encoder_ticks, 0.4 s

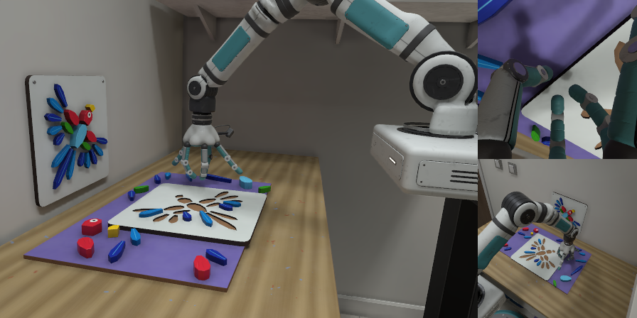R joints 18 46 89 0 45 -98, 624 -180 59, -1 0 -100, 17 99 0, 30, tips 0 -23 146, 110 -36 132, 14 19 147, -13 19 146, -110 -36 132. Torso joints 689. Base. Camera 335 817 350, 17 -96 -23, -98 -18 5
2251,2572,3066,2049,2557,930,30,0,-23,146,110,-36,132,14,19,147,-13,19,146,-110,-36,132,689,0,0,2048

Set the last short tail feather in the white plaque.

2311,2724,2790,2045,2679,1333,28,0,-22,146,112,-36,131,13,18,146,-13,19,146,-111,-36,131,689,0,0,2048
